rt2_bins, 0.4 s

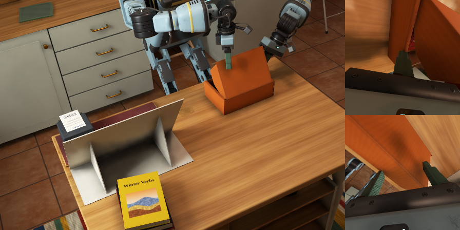R 537 -50 193, 9 -1 -100, 87 -49 8, 91. L 516 125 86, 0 -59 -81, -4 -80 59, 0. Base. Camera 1814 -822 1163, -71 28 -64, 43 90 -9

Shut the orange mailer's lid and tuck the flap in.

0 125 131 115 128 105 129 64 128 128 128 128 128 128 255 128 128 128
